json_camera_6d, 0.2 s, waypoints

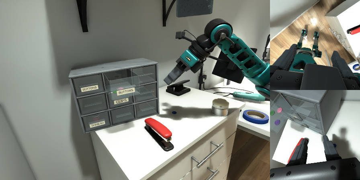R 136 -42 545, -52 63 57, 55 -26 79, 42. L 41 -57 75, 9 93 36, 19 -37 91, 94. Camera 354, -9 -93 -36
{"right": {"position": [0.136, -0.042, 0.545], "rotation": [-0.651, -0.730, 0.209, 0.550, -0.263, 0.793], "gripper": 0.042}, "left": {"position": [0.041, -0.057, 0.075], "rotation": [-0.979, 0.010, 0.204, 0.186, -0.374, 0.909], "gripper": 0.094}}

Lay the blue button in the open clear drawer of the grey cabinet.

{"right": {"position": [0.149, -0.012, 0.575], "rotation": [-0.606, -0.737, 0.300, 0.668, -0.267, 0.695], "gripper": 0.042}, "left": {"position": [0.041, -0.057, 0.075], "rotation": [-0.979, 0.010, 0.204, 0.186, -0.374, 0.909], "gripper": 0.094}}
